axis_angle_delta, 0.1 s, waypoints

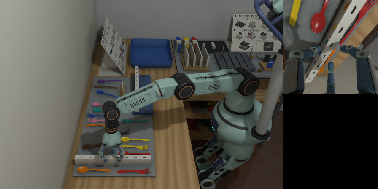R 653 316 919, 0 26 -97, -1 97 26, 57, tips 0 -37 146, 32 18 147, -32 19 147. Base. Camera 530 1086 1973, -1 -76 -65, -100 0 2

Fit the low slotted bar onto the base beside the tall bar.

position: 0.0 0.0 -1.8; rotation: 0.17 -0.95 -0.25 0.2; thumb: 0.0 0.0 0.0; index: 0.1 0.0 0.0; middle: 0.0 0.0 0.0
base: 0.0 0.0 0.0
